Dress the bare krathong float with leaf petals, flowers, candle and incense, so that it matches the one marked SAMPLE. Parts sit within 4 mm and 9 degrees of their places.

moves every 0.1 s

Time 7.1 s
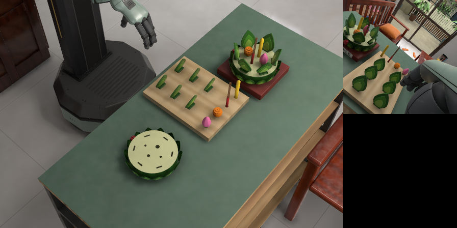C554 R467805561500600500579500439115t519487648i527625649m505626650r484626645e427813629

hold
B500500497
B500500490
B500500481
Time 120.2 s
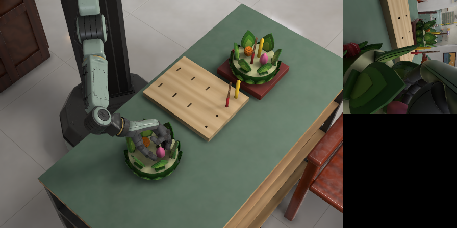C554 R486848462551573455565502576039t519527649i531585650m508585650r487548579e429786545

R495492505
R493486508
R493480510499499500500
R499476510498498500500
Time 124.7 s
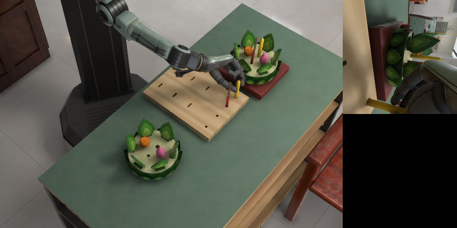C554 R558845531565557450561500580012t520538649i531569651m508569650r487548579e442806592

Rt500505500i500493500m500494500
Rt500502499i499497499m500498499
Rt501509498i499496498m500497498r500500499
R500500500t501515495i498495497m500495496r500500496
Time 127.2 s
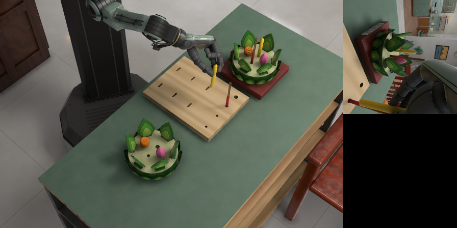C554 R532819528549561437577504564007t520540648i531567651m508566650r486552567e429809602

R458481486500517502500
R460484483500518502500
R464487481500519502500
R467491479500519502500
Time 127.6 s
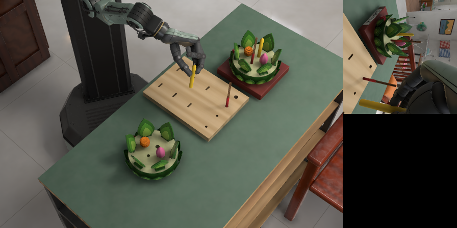C554 R514812521530562428590506542007t520540648i531567651m508566650r486552567e424809607

R469494476500519501500
R471497474500519501500
R473500472499519501500
R474503469499519500500
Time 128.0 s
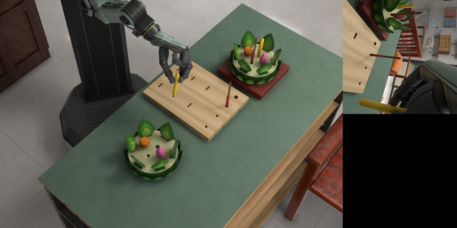C554 R500810509508563422599507516007t520540648i531567651m508566650r486552567e423809608

R476507467499519499500
R478511464499519499500
R481515462499517499500
R485517462498516498500
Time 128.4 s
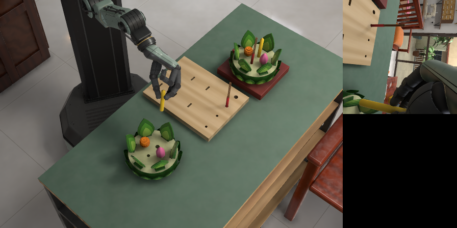C554 R489815494488562423599505488007t520540648i531567651m508566650r486552567e425809605

R489520463498514498500
R494523465498512498500
R497524468498510498500
R499525473497508498500
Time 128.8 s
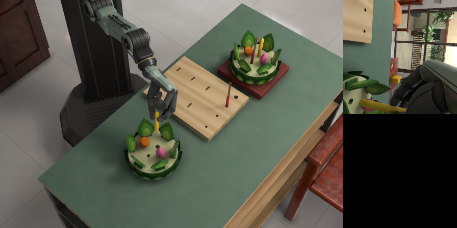C554 R485824479475561425595501470007t520540648i531567651m508566650r486552567e428809599

R500523480498505498500
R501520487499503499500
R501514494
R501510499
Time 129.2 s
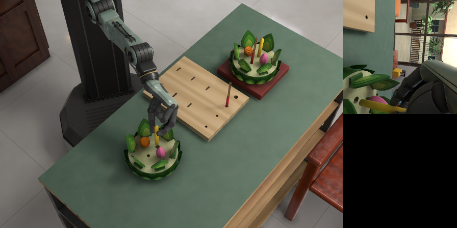C554 R485833472472561426593499464007t520540648i531567651m508566650r486552567e430808596

hold
hold
R500500500500500499500
hold
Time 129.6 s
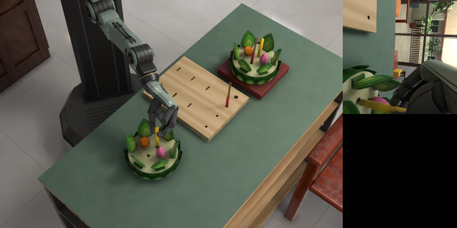C554 R485834472472561425593499464007t520540648i531567651m508566650r486552567e429808597

hold
R500502500
R499504500500500499500
R499505500
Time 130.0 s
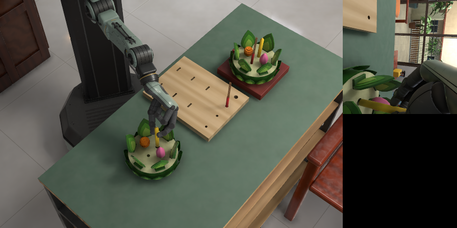C554 R485835472473561425593498464007t520540648i531567651m508566650r486552567e429808597

R500504500
R500503500
R500503500
hold
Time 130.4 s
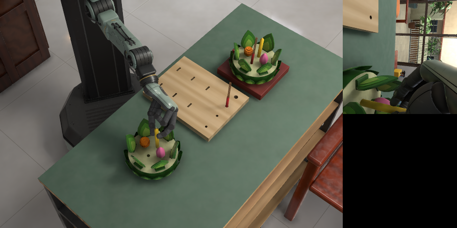C554 R485836472473561425593497464007t520540648i531567651m508566650r486552567e429808597

hold
hold
R500504500
R500507500
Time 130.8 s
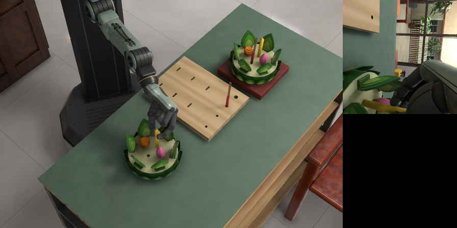C554 R485838472473561425593497464007t520540648i531567651m508566650r486552567e429808597

R500508501
R500508501
hold
hold
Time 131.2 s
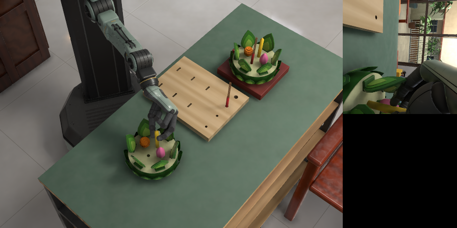C554 R485840472473561425593497464007t519540648i531567651m508566650r486552567e429808598

R500501500
hold
Rt502512497i499493497m500494497
Rt501504499i500498499m500498499
Rt500499500i500501500m500501500
hold
Ri499501500m500501500
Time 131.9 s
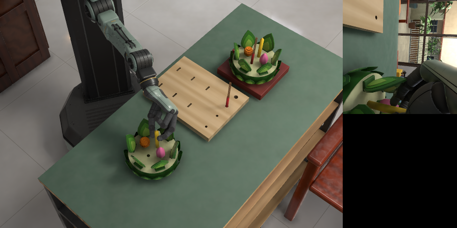C554 R485840472473561425593497464010t519538649i531568651m508568651r486552567e429808598

Rt500499500i500501500m500501500
Rt500497500i500503500m500503500
Rt500493500i500510500m500509500r500498503
Rt500491500i500512500m500511500r500497507
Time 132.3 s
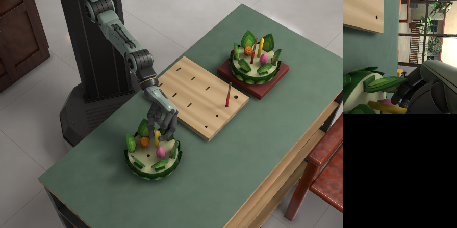C554 R485840472473561425593497464021t519534649i531574651m508574650r487551569e429808598

Rt500490500i500512499m500512499r500497508
Rt500490500i500511499m500511499r500498507
Rt500489500i500510500m500511500r500499505
Rt500493500i500508500m500508500r500500504
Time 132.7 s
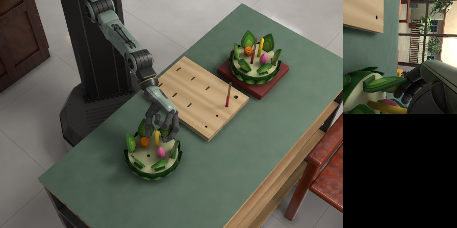C554 R485840472473561425593497464048t519521649i531588650m508588650r487548578e429808598

Ri500504500
Rt501500500
Rt501502500
hold
Rt500501500
R500499501
R501496502
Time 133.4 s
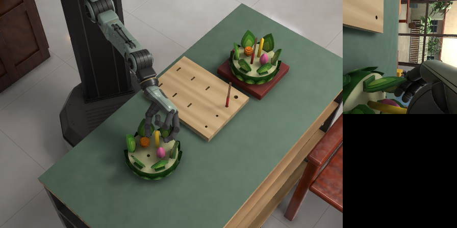C554 R485840473473561425593497464050t520521649i531591650m508591650r487548580e429808598

R502492503
R502487505
R502483506
R502479506
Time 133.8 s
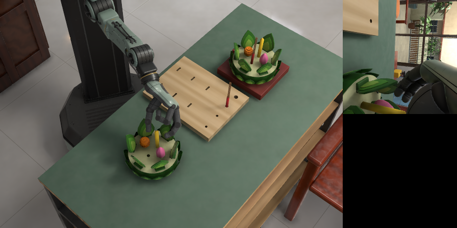C554 R486835475473561425593497464050t520521649i531591650m508591650r487548580e429809599

R502475506
R502471505
R502469503
R501470502
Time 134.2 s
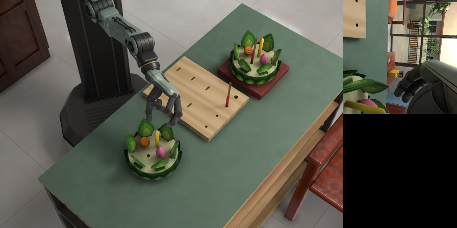C554 R487822477473561425593497464050t520521649i531591650m508591650r487548580e429808598

R500473501
R500479500
R500485499
R500492499
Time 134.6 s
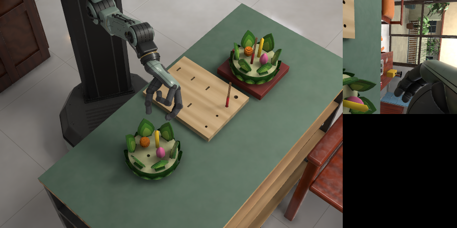C554 R487813477473561425593497464050t520521649i531591650m508591650r487548580e431808595

hold
hold
Rt500499500i500502500m500499500
Rt500492501i498510502m499489496
Rt500480502i495523502m498471476
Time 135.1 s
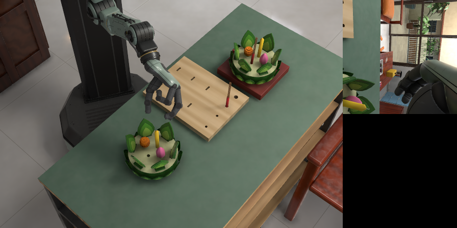C554 R487812477473561425593497464054t519517649i530597651m508584647r487548580e431808595

Rt500473500i493525500m499464452
Rt500477498i491519497m501475452
Rt500484497i493513496
Rm501499486
